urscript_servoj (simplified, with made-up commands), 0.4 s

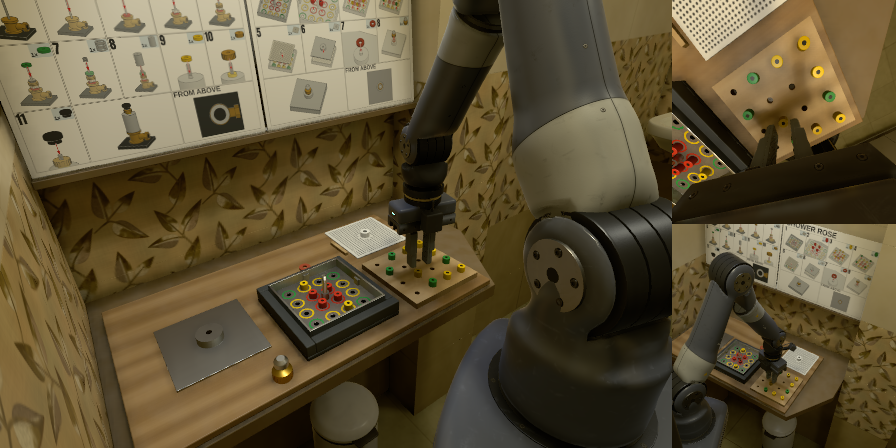R joints 44 37 110 0 34 -2, 316 -244 66, 0 0 -100, -66 -75 0, 21. Torso joints 520. Base. Camera 109 390 492, 46 -75 -47, -87 -50 -5
servoj([0.7601, 0.6383, 1.9155, -0.0047, 0.5883, -0.0385])
rq_move(206)
set_torso([0.520])
set_base([0.000, 0.000, 0.0000])

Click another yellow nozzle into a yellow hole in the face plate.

servoj([0.7571, 0.7041, 1.9198, -0.0056, 0.5198, -0.0345])
